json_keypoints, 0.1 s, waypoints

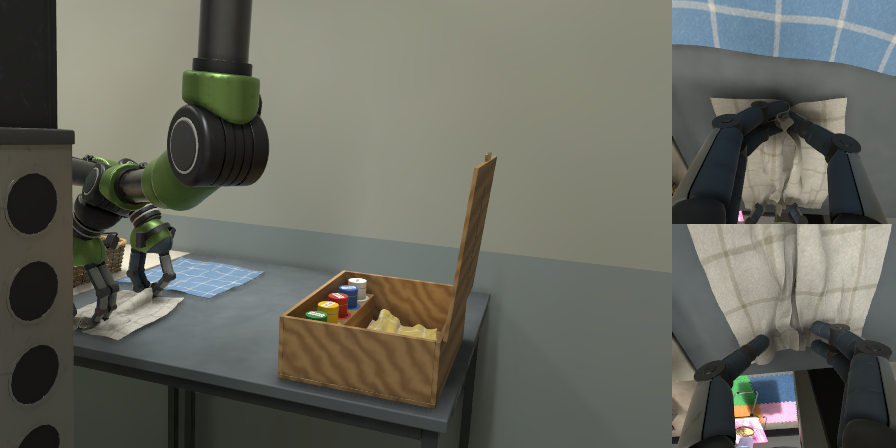R 259 147 831, 0 -2 -100, 2 -100 2, 46, tips 0 -25 146, 12 38 146, -12 38 147. L 450 148 816, -1 1 -100, 2 -100 -1, 0, tips 0 7 141, 12 -5 144, -12 -5 145. Base. Camera -559 -633 1200, 92 35 -18, 36 -93 5
{"right": {"points": [259.5, 149.4, 950.6, 258.7, 180.4, 830.1, 260.2, 114.5, 831.2], "thumb": [0.0, -25.3, 145.6], "index": [11.5, 37.6, 146.4], "middle": [-11.5, 37.8, 146.5]}, "left": {"points": [451.0, 146.6, 935.8, 450.5, 137.9, 815.7, 450.1, 157.9, 815.9], "thumb": [0.0, 7.2, 140.8], "index": [11.5, -5.5, 143.7], "middle": [-11.5, -4.6, 144.9]}, "base": [0.0, 0.0, 0.000]}

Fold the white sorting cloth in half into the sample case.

{"right": {"points": [260.7, 148.9, 945.0, 260.0, 181.3, 824.8, 261.7, 115.1, 825.2], "thumb": [0.0, -25.4, 145.6], "index": [11.5, 37.1, 146.9], "middle": [-11.5, 38.2, 146.6]}, "left": {"points": [450.4, 145.5, 934.0, 450.3, 137.1, 813.8, 449.8, 157.1, 814.1], "thumb": [0.0, -6.2, 134.1], "index": [11.5, 5.2, 138.6], "middle": [-11.5, 11.3, 136.8]}, "base": [0.1, 0.9, 0.000]}
